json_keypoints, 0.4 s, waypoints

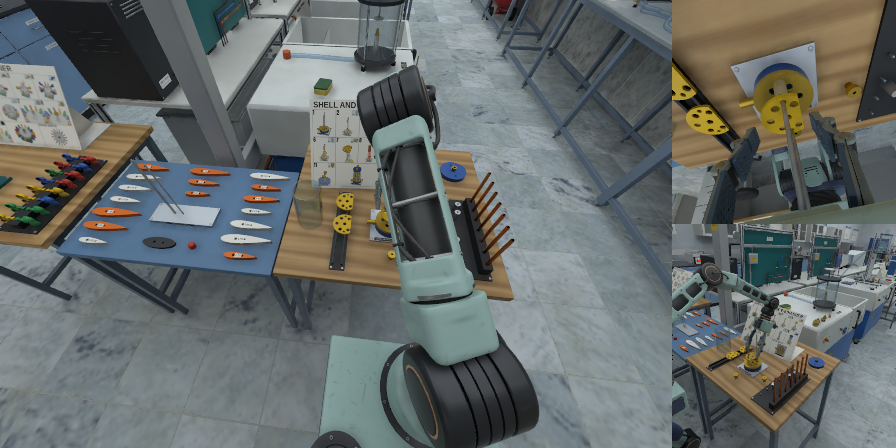R 515 31 110, -49 -1 -87, 1 -100 0, 74. Base. Camera -8 144 704, 58 7 -81, 12 -99 0
{"arm": {"points": [574.6, 31.8, 214.4, 514.8, 78.2, 110.1, 515.7, -15.9, 110.2]}, "base": [0.0, 0.0, 0.000]}

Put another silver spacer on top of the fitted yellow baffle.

{"arm": {"points": [561.6, 7.4, 337.4, 502.5, 48.0, 230.2, 513.7, -45.4, 230.0]}}
